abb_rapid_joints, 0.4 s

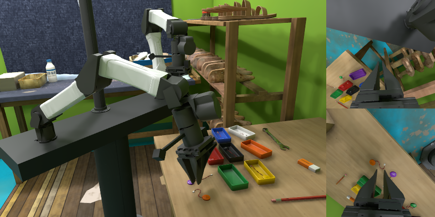R joints 21 61 46 54 90 -68, 603 -135 37, 30 11 -95, -95 3 -30, 18. L joints 20 -17 121 75 90 39, 204 218 165, 0 0 -100, -34 94 -1, 8. Camera 946 -594 449, -66 67 -34, 73 68 -5
T_ROB_R: MoveAbsJ [21.0,61.2,45.7,54.3,90.1,-68.0], vmax, fine, tool0;
T_ROB_R: g_MoveTo 18.0;
T_ROB_L: MoveAbsJ [19.7,-16.8,121.2,75.2,89.9,39.3], vmax, fine, tool0;
T_ROB_L: g_MoveTo 8.4;

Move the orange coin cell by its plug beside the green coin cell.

T_ROB_R: MoveAbsJ [21.0,61.1,46.3,54.3,89.9,-68.0], vmax, fine, tool0;
